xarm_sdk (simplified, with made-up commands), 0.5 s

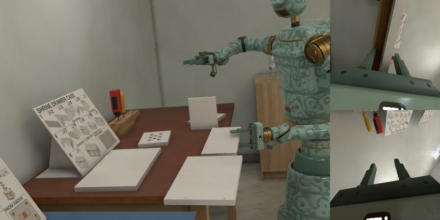R 570 -257 1101, 93 36 0, -36 93 2, 50. L 493 214 806, 100 -9 1, -1 0 100, 50. Base. Camera 921 1768 1297, -10 -97 -21, -99 12 -11
right.set_servo_cartesian([570.3, -257.4, 1100.6, 100.6, 89.1, 121.5])
right.set_gripper_position(385)
left.set_servo_cartesian([492.7, 214.2, 806.2, 89.2, -0.4, 84.6])
left.set_gripper_position(383)
base.move(0.0, 0.0, 0.0)

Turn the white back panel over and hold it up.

right.set_servo_cartesian([570.4, -257.4, 1100.4, 101.2, 89.0, 122.2])
left.set_servo_cartesian([492.8, 214.2, 806.7, 89.5, -0.3, 84.6])
left.set_gripper_position(0)
base.move(0.1, -0.1, 0.0)
